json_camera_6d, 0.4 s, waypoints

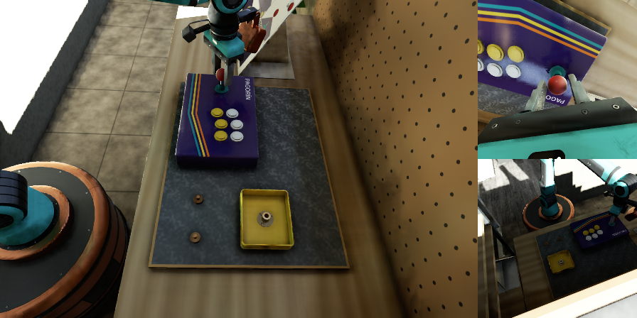R -45 -227 740, -8 56 83, -57 -70 42, 44. Camera 600, 8 -56 -83
{"arm": {"position": [-0.045, -0.227, 0.740], "rotation": [-0.815, 0.442, -0.374, -0.574, -0.702, 0.422], "gripper": 0.044}}

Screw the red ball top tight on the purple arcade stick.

{"arm": {"position": [-0.045, -0.227, 0.740], "rotation": [0.167, 0.823, -0.543, -0.983, 0.097, -0.154], "gripper": 0.044}}
